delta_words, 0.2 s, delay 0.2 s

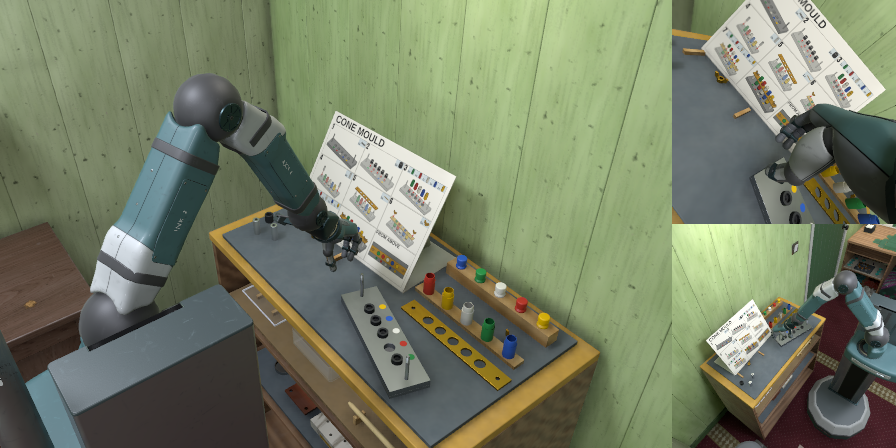R -4 935 1106, 0 100 1, 64 -1 77, 34, tips 15 22 124, 24 71 125, 7 71 125. Base. Camera 1918, -1 60 80, 100 1 0

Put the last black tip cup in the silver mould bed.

R left 56 down 6 away 86 ccw 10 close 1t500500500i500500500m500500500 B500500500
